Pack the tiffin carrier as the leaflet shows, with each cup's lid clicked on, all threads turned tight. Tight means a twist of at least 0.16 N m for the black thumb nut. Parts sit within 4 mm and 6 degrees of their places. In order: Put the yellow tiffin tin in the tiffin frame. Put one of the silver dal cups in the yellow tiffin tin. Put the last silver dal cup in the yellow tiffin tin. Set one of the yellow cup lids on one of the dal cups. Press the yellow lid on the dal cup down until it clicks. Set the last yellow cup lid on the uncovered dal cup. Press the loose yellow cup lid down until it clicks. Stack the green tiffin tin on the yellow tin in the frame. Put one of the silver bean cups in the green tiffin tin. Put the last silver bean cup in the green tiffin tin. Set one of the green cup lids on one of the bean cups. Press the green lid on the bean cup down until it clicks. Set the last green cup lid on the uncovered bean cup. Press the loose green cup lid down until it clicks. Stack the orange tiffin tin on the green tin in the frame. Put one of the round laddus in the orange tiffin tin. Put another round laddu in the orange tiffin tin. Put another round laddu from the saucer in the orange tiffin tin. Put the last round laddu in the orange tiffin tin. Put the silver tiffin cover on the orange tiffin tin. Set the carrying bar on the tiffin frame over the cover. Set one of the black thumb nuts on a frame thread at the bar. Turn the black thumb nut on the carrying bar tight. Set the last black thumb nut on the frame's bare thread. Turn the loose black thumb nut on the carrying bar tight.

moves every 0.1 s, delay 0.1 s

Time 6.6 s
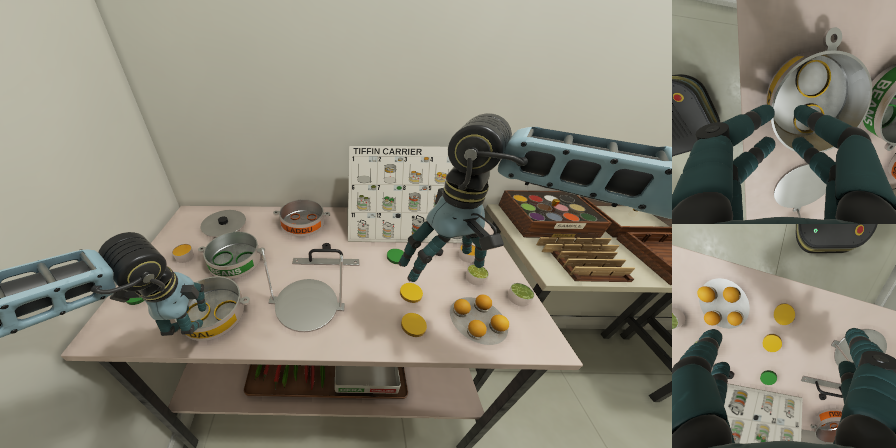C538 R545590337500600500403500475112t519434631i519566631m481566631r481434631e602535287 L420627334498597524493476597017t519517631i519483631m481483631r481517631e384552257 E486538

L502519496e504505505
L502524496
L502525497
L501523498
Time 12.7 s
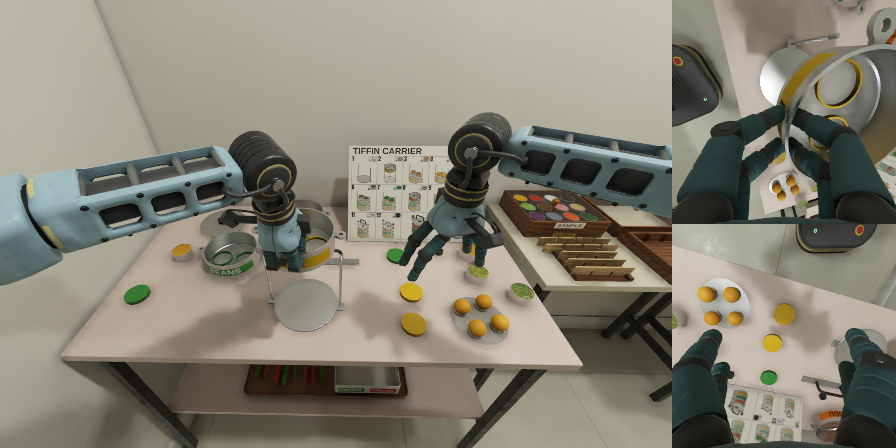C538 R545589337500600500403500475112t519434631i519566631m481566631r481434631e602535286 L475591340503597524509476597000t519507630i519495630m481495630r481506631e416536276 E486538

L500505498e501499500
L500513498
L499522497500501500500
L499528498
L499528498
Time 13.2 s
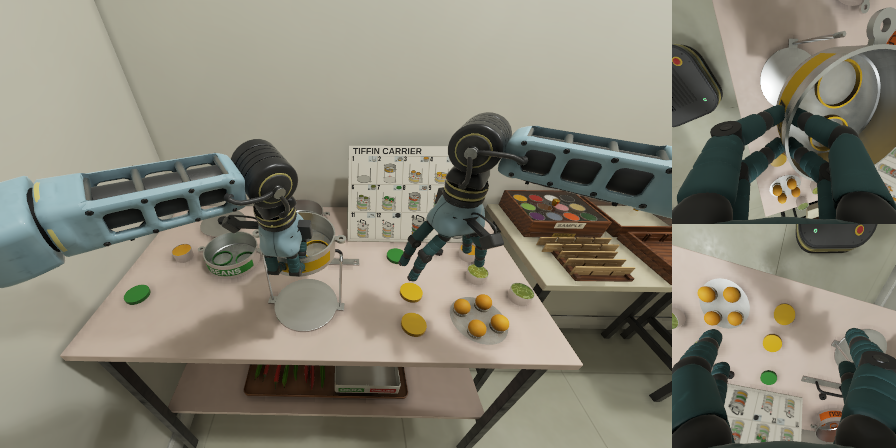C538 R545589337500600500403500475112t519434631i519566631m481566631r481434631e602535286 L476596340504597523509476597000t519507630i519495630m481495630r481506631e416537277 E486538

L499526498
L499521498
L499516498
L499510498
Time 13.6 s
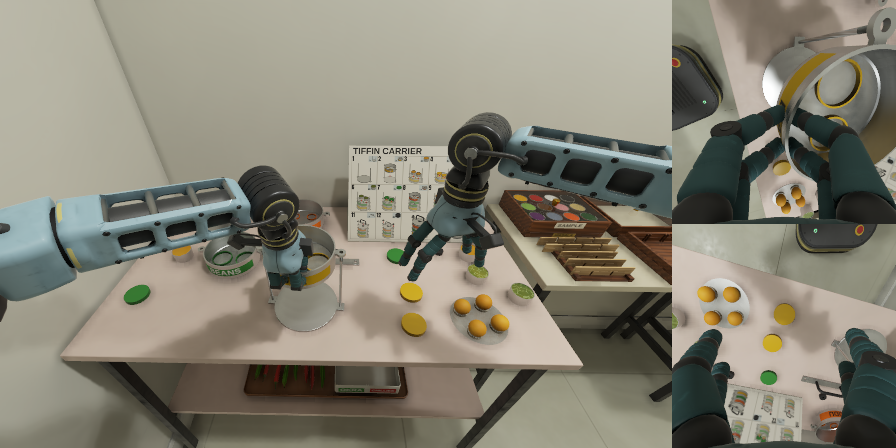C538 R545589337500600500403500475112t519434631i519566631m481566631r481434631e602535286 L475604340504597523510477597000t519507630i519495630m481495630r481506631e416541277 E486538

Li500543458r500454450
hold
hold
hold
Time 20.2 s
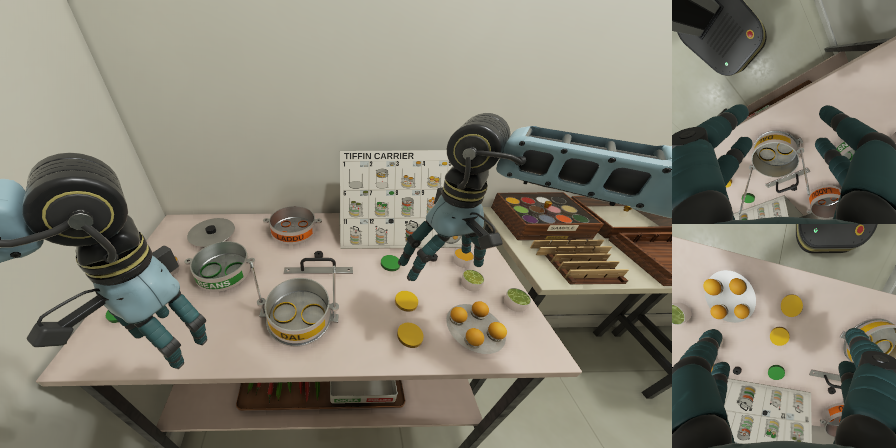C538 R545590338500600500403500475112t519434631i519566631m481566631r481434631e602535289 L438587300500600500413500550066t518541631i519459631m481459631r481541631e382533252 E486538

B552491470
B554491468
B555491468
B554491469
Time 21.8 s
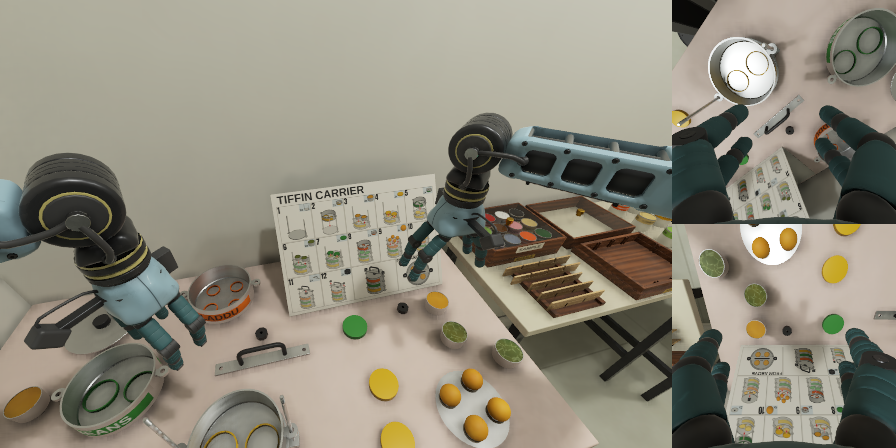C538 R545589338500600500403500475112t519434631i519566631m481566631r481434631e602535287 L438587300500600500413500550066t518541631i519459631m481459631r481541631e382533248 E486538

hold
hold
hold
E505509
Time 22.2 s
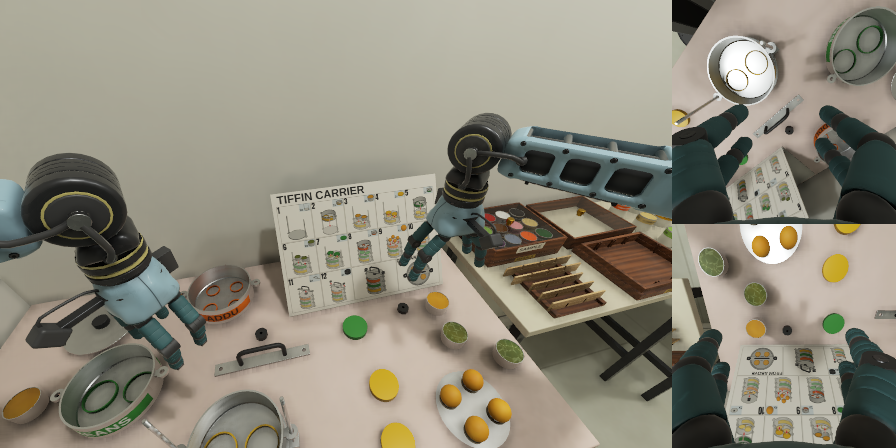C538 R545590337500600500403500475112t519434631i519566631m481566631r481434631e602535287 L438587300500600500413500550066t518541631i519459631m481459631r481541631e382533248 E486538

E518532
E535562
E548585
E551588
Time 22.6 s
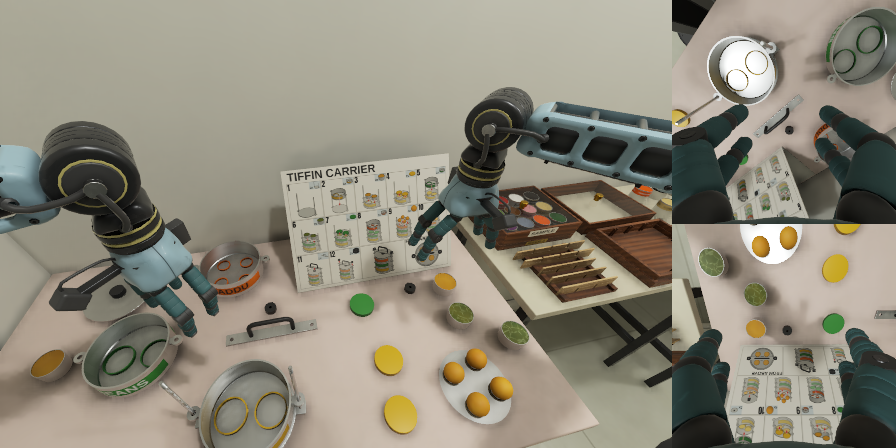C546 R554586335500600500401500484112t519434631i519566631m481566631r481434631e607531279 L445584307500600500418500557066t518541631i519459631m481459631r481541631e385529259 E490546

E540569
hold
hold
hold
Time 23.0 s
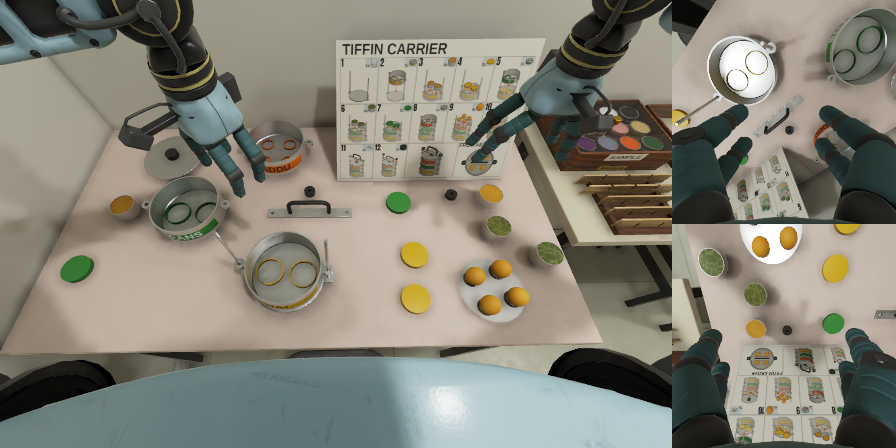C562 R571580329500600500400500499112t519434631i519566631m481566631r481434631e614526266 L459578319500600500428500569066t518541631i519459631m481459631r481541631e391523282 E500562

hold
hold
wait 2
L492503501
L482508502
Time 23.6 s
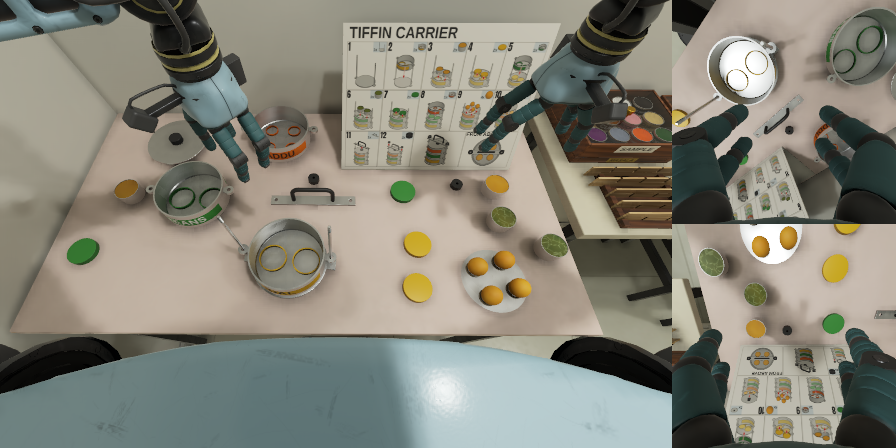C563 R571580329500600500400500500112t519434631i519566631m481566631r481434631e614525266 L459578319500600500428500570066t518541631i519459631m481459631r481541631e392523283 E500563

L468514505
L457520507
L447524509
L440527510
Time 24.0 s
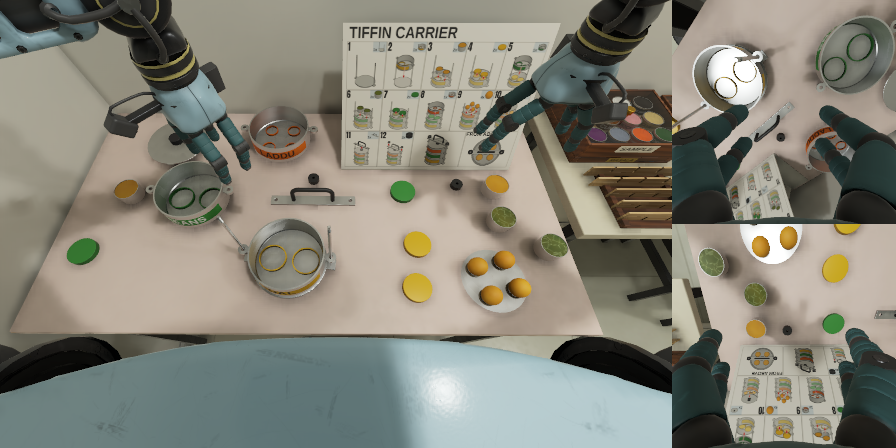C563 R571580329500600500400500500112t519434631i519566631m481566631r481434631e614525266 L449582321501600500428500570066t518541631i519459631m481459631r481541631e387526279 E500563

L436529510
L435529511
L434530511
L434530511
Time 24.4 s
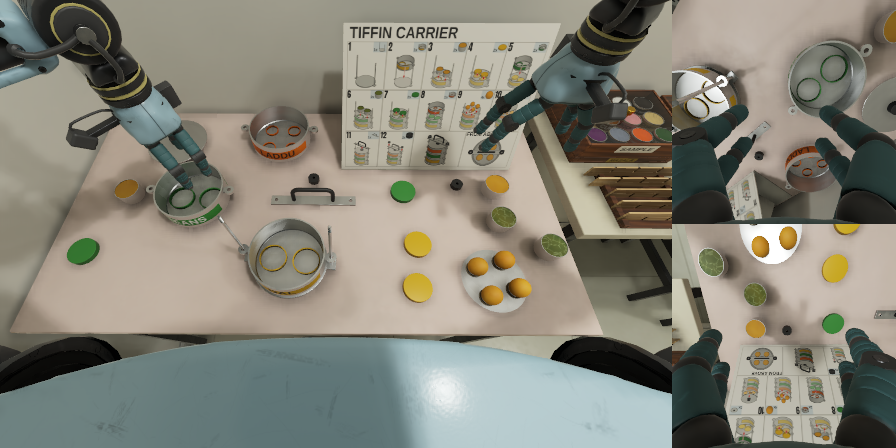C563 R571580329500600500400500500112t519434631i519566631m481566631r481434631e615525266 L426593326501600500428501570066t518541631i519459631m481459631r481541631e377535267 E500563

L434530511e489513479
L434530511500501501500e492509483
L434529512
L434529512
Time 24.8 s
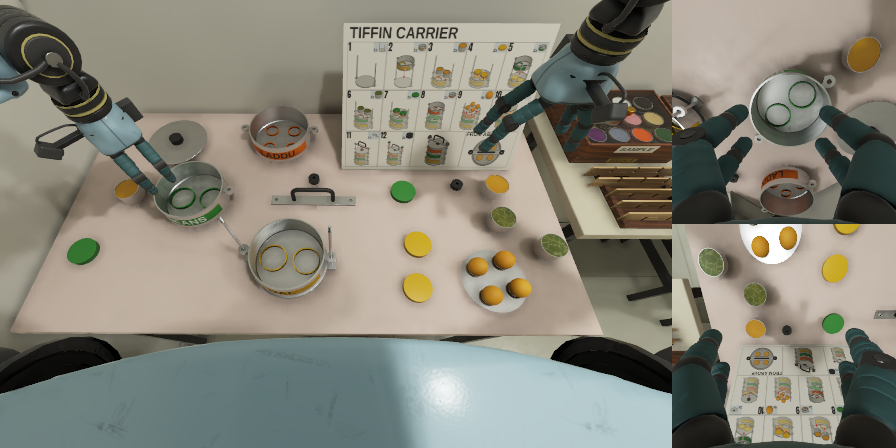C563 R571580329500600500400500500112t519434631i519566631m481566631r481434631e615525266 L405603330501600499429501570066t518541631i519459631m481459631r481541631e373539260 E500563

L435530512501500501500
L436530511
L440530510
L445528510
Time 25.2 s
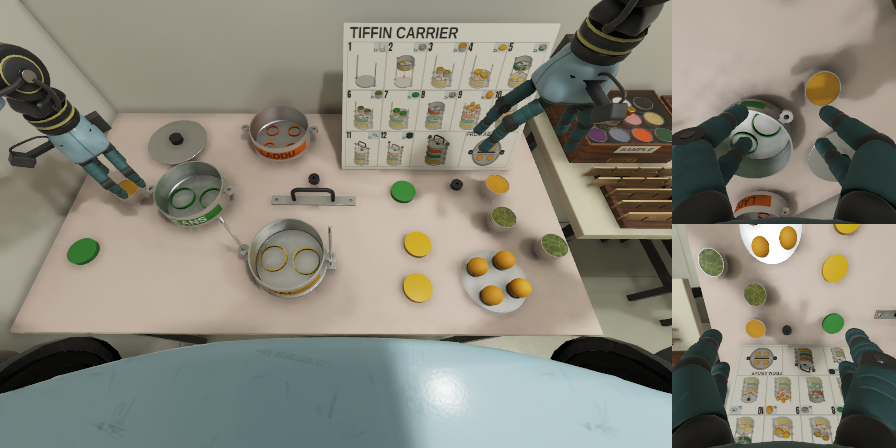C563 R571580329500600500400500500112t519434631i519566631m481566631r481434631e615525266 L387612333501600499429501570066t518541631i519459631m481459631r481541631e373542259 E500563

L457525508
L470521506
L483514503
hold
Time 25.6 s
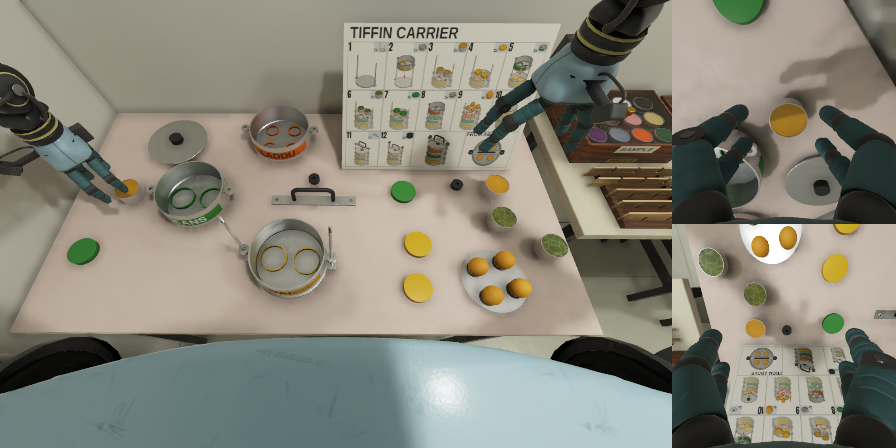C563 R571580329500600500400500500112t519434631i519566631m481566631r481434631e615525266 L373621336501600499429501570066t518541631i519459631m481459631r481541631e374544262 E500563

hold
hold
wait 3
L502499499
hold
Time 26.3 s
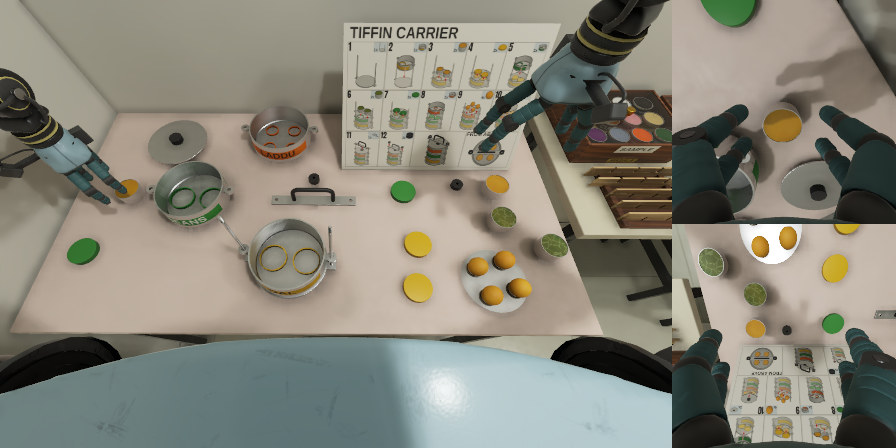C563 R571580329500600500400500500112t519434631i519566631m481566631r481434631e615525266 L372621336500600500429500570066t518541631i519459631m481459631r481541631e374544262 E500563

L502498499
hold
hold
hold
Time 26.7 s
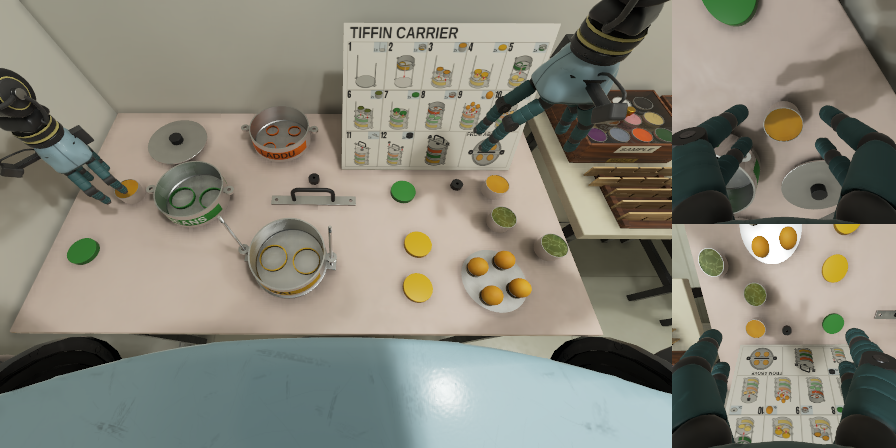C563 R571580329500600500400500500112t519434631i519566631m481566631r481434631e615525266 L372621336500600500429500570066t518541631i519459631m481459631r481541631e374544262 E500563

L501508499
L501516499
L501523499
L501525499
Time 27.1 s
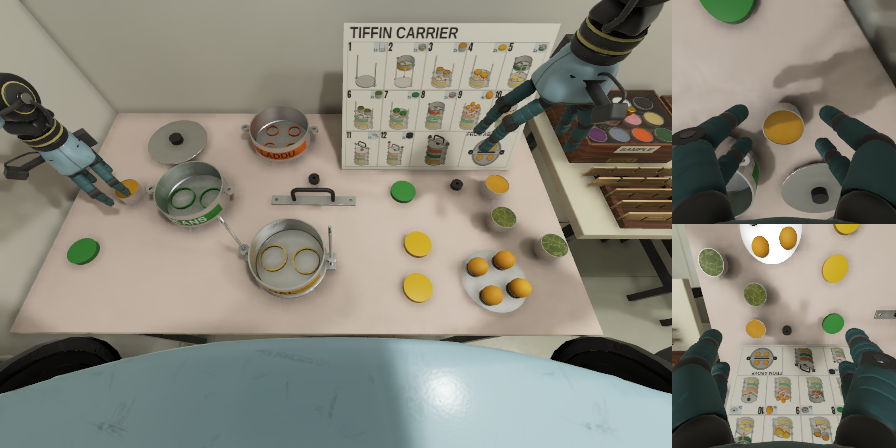C563 R571580329500600500400500500112t519434631i519566631m481566631r481434631e615525266 L372625336500600500429500570066t518541631i519459631m481459631r481541631e375545263 E500563

L501523499
L500519499
hold
L500505499
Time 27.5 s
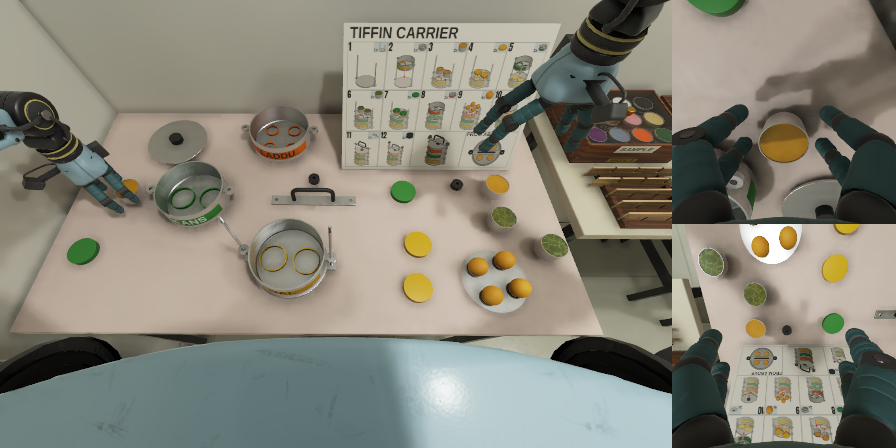C563 R571580329500600500400500500112t519434631i519566631m481566631r481434631e615525266 L372632336500600500429500570066t518541631i519459631m481459631r481541631e375547265 E500563

Le501497503
Lt500494500i500506500m500505500r500494500
L501499499t500498500i500502500m500502500r500498500
Lt500493499i500510499m500510499r500490499
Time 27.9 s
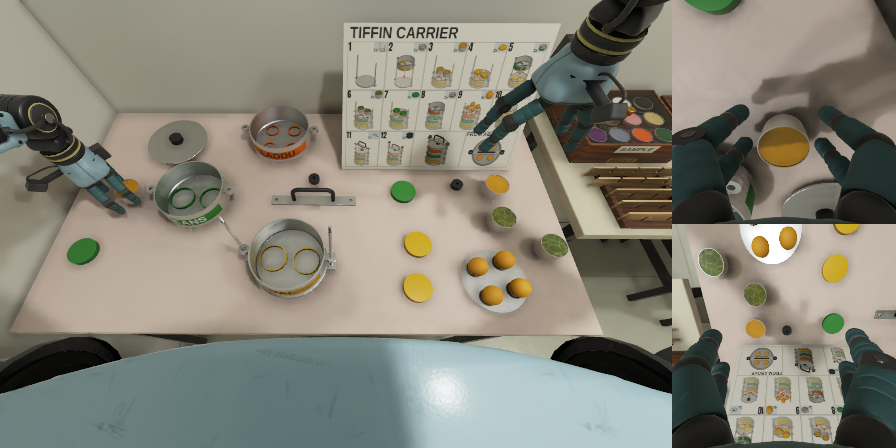C563 R571580329500600500400500500112t519434631i519566631m481566631r481434631e615525266 L372632336500600500429500570060t518538631i519462631m481461631r481538631e376546266 E500563

Lt500495500i500505500m500505500r500495500
Lt500495500i500505500m500505500r500495500
Lt500499500m500502500
Lt500494499i500510498m500511498r500489498
Lt500489498i500519496m500520496r500481496
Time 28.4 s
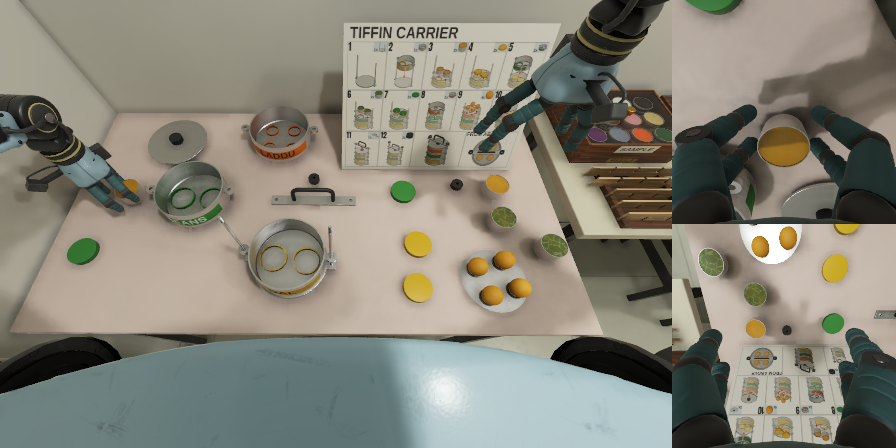C563 R571580329500600500400500500112t519434631i519566631m481566631r481434631e615525266 L372632336500600500429500570049t518533631i519467631m481466631r481534631e376546266 E500563

Lt500486497i500522494m500524494r500476494
Lt500502501i500495501m500503500r500498500
Lt500507502i500488503r500498500
Lm500503500r500497500
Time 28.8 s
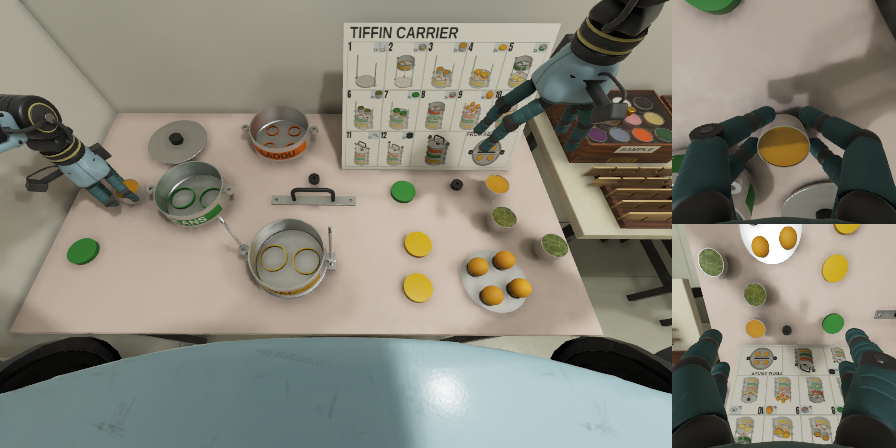C563 R571580329500600500400500500112t519434631i519566631m481566631r481434631e615525266 L372632336500600500429500570028t518524630i519480629m481467631r481533631e376546266 E500563

Lm500505500
Lr500495500
Lm500506499r500494500
Lr500493500
Lm500507499
L500495499r500492499
L500487499m500508499
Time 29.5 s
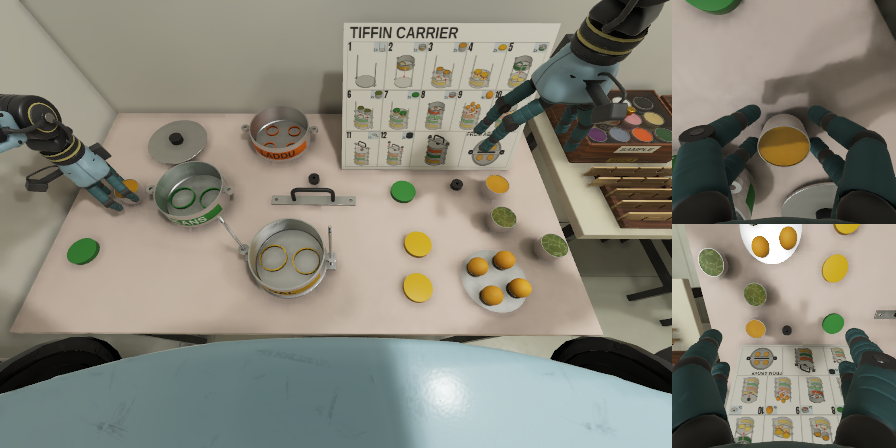C563 R571580329500600500400500500112t519434631i519566631m481566631r481434631e615525266 L372632336500600500429500570043t518530631i519470631m481467631r481533632e376546266 E500563

L502474499500501500500r500491499
L504460499500503500500m500509499
L510448499500505500500
L517441500500507500500m500510499r500490499
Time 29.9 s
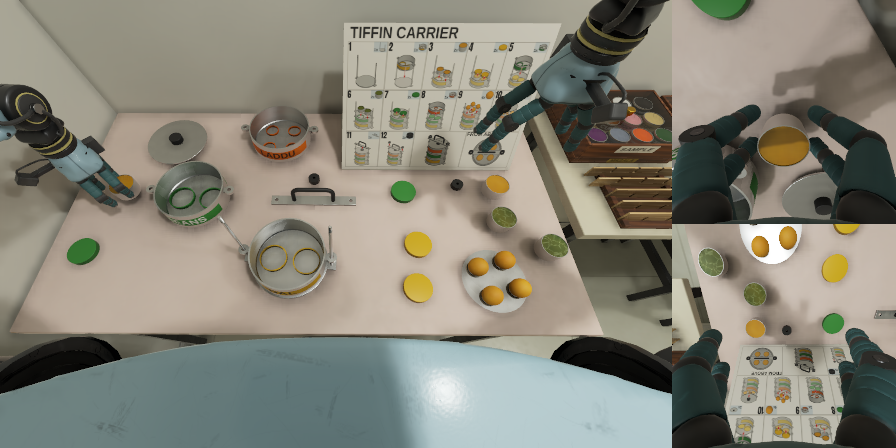C563 R571580329500600500400500500112t519434631i519566631m481566631r481434631e615525265 L373624336500600500430500572043t518530631i519470631m481467631r481533632e374544262 E500563

L528441500500509500500r500490498
L541445500500510500500m500511498r500489498
L552454501500512500500
L561465501499512500500r500489498
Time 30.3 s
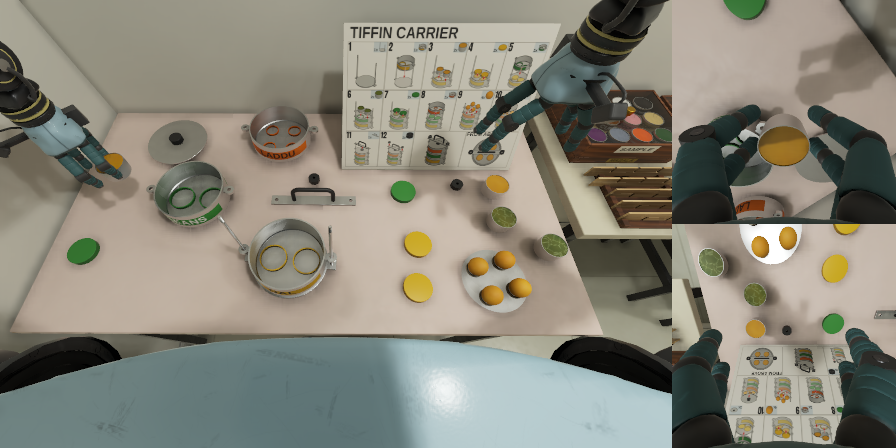C563 R571580329500600500400500500112t519434631i519566631m481566631r481434631e615525266 L382605337500600501437499578043t518530631i519470631m481467632r481532632e374540261 E500563

L566475500499513500500m500512498r500488498e509486518
L570483500499514500500
L571488497500515500500m500513497r500487497
L572491493500515499500
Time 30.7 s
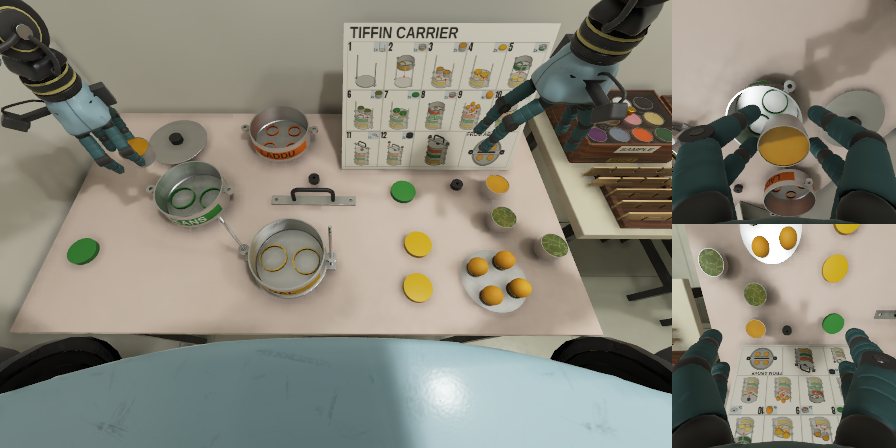C563 R571580329500600500400500500112t519434631i519566631m481566631r481434631e615525266 L403597337499600500450499586043t518530631i519470631m481468632r481532632e376536266 E500563

L572492488500515499500m500514497
L571493483499516499500r500486497
L569493478499516499500
L567493473499516499500m500515497r500485497
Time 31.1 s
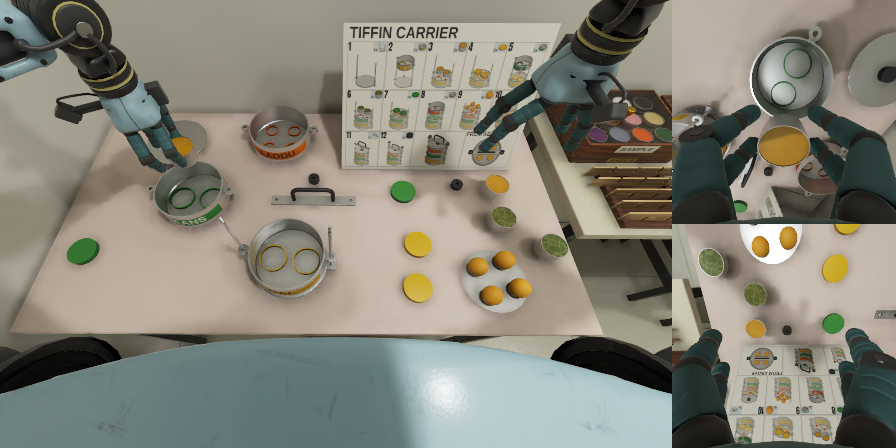C563 R571580329500600500400500500112t519434631i519566631m481566631r481434631e614525266 L426595334499600500465499594043t518530631i519470631m481468631r481532631e381534273 E500563

L565493467500515499500e516489519
L562493462500515499500m500516497e517487518
L559493457500515499500r500484497
L556495453499515499500r500484496
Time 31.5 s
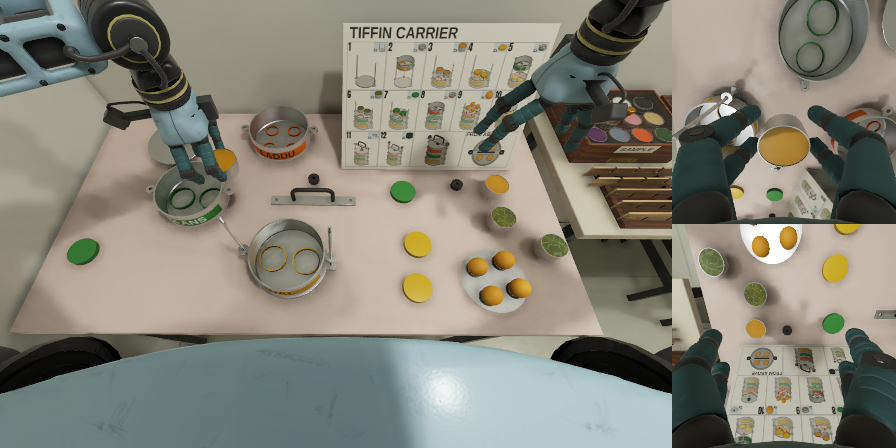C563 R571580329500600500400500500112t519434631i519566631m481566631r481434631e614525265 L446592324499600501481499598043t518530631i519470631m481468631r481532631e386530279 E500563

L554500451499514499500m500517496r500483496
L553506451499513499500
L549517454499512499500r500483496
L543528459499511499500m500518496
